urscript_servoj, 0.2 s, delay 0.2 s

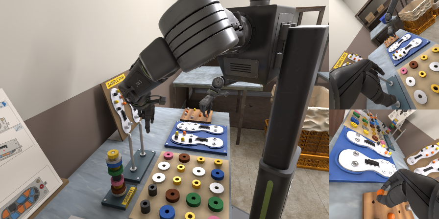R joints 5 57 -45 107 74 -42 -52, 335 -201 55, 0 0 -100, 26 96 0, 5, tips 13 27 104, 13 52 105, 6 37 55, -8 34 49, -18 34 45. L joints 72 113 -105 133 108 -36 -59, 263 341 238, 0 0 -100, -54 84 0, 38, tips 13 -5 104, 12 -73 105, 5 -36 63, -9 -33 55, -18 -33 50. Torso joints 875. Base. Camera -195 779 572, 61 -69 -40, -76 -65 -3
servoj([0.0826, 0.9898, -0.7792, 1.8673, 1.2877, -0.7326, -0.9011]) # right
rq_move(238) # right
set_thumb([0.013, 0.027, 0.104]) # right
set_index([0.013, 0.052, 0.105]) # right
set_middle([0.006, 0.037, 0.055]) # right
set_ring([-0.008, 0.034, 0.049]) # right
set_little([-0.018, 0.034, 0.045]) # right
servoj([1.2645, 1.9804, -1.8376, 2.3217, 1.8887, -0.6310, -1.0271]) # left
rq_move(136) # left
set_thumb([0.013, -0.005, 0.104]) # left
set_index([0.012, -0.073, 0.105]) # left
set_middle([0.005, -0.036, 0.063]) # left
set_ring([-0.009, -0.033, 0.055]) # left
set_little([-0.018, -0.033, 0.050]) # left
set_torso([0.875])
set_base([0.000, 0.000, 0.0000])

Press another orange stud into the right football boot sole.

servoj([0.1109, 0.7697, -0.8535, 2.0361, 0.8565, -0.8992, -0.4916]) # right
rq_move(255) # right
set_thumb([0.014, 0.032, 0.103]) # right
set_index([0.014, 0.046, 0.104]) # right
set_middle([0.006, 0.038, 0.054]) # right
set_thumb([0.012, -0.004, 0.104]) # left
set_index([0.012, -0.074, 0.105]) # left
